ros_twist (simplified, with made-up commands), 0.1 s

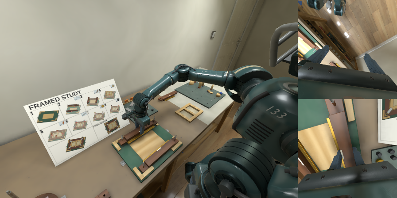R 544 -123 848, 1 0 -100, 74 -67 0, 33. L 349 290 1057, 0 0 -100, 0 100 0, 110. Base. Camera 469 395 1432, 6 -82 -57, -99 -11 6

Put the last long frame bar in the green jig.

right_twist: {linear: {x: 0.026, y: 0.002, z: 0.000}, angular: {x: 0.00, y: -0.05, z: 0.02}}
right_gripper: {position: 0.021}
left_twist: {linear: {x: 0.000, y: 0.000, z: 0.000}, angular: {x: 0.00, y: 0.00, z: 0.00}}
left_gripper: {position: 0.110}
cmd_vel: {linear: {x: 0.000, y: 0.000}, angular: {z: 0.00}}
